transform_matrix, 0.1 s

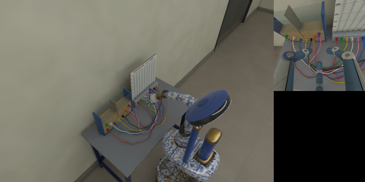R 505 -15 336, 69 18 -71, -31 -80 -51, 45, tips 0 -30 147, 27 15 147, -26 15 147. Base. Camera -256 951 1768, 47 -51 -72, -76 -65 -3
matrix: 0.657 -0.314 0.686 0.505 -0.568 -0.804 0.176 -0.015 0.496 -0.505 -0.706 0.336; gripper: 0.045; thumb: 0.000 -0.030 0.147; index: 0.027 0.015 0.147; middle: -0.026 0.015 0.147
base: 0.000 0.000 0.000

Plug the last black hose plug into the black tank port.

done
